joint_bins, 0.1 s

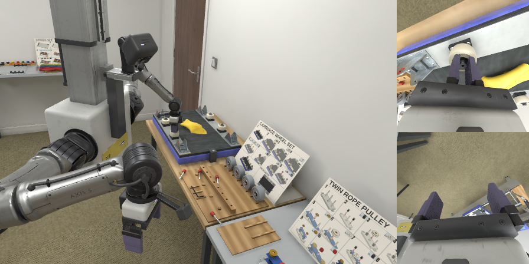R joints 151 73 -130 107 111 -104 31, 406 -448 437, 0 0 -100, 0 -100 0, 94. L joints 55 121 -97 116 90 -49 0, 142 630 123, 0 0 -100, -11 99 0, 15. Torso joints 346. Base. Camera 602 -872 932, -18 87 -46, 97 23 7

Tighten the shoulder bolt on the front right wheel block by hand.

128 128 128 128 128 128 128 255 126 128 129 128 129 129 82 1 128 128 128 128
